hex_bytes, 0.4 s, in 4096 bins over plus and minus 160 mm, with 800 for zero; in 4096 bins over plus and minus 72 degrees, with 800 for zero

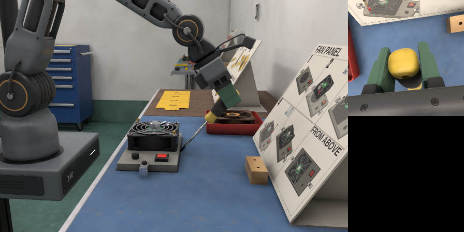R 137 149 750, 55 84 -3, -6 0 -100, 33. Base. Camera 288, 0 25 97, 100 -1 0

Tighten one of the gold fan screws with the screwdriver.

7B280875E80078F800ADE800800800
